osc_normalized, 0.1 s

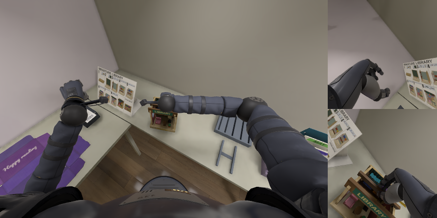R 552 -1 212, 17 -2 -99, 98 -3 17, 4, tips 15 35 125, 22 55 126, 4 53 125, -12 50 121, -27 51 110. L 529 398 350, 62 35 -70, -61 -35 -71, 28, tips 14 -18 124, 15 -76 126, 6 -44 74, -10 -40 66, -21 -39 60. Base. Head 0 52. Camera 125 0 723, 61 0 -79, 0 -100 0

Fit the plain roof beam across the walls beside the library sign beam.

[-0.007, -0.006, -0.003, 0.000, 0.000, 0.000, 1.00, 0.000, 0.000, 0.000, 0.000, 0.000, 0.000, 0.000, 0.000, 0.000, 0.000, 0.000, 0.000, 0.000, 0.000, 0.000, 0.000, 0.000, 0.000, 0.000, 0.000, 0.000, 0.43, 0.000, 0.000, 0.000, 0.000, 0.000, 0.000, 0.000, 0.000, 0.000, 0.000, 0.000, 0.000, 0.000, 0.000, 0.000, 0.000, 0.000, 0.000, 0.000, 0.000]
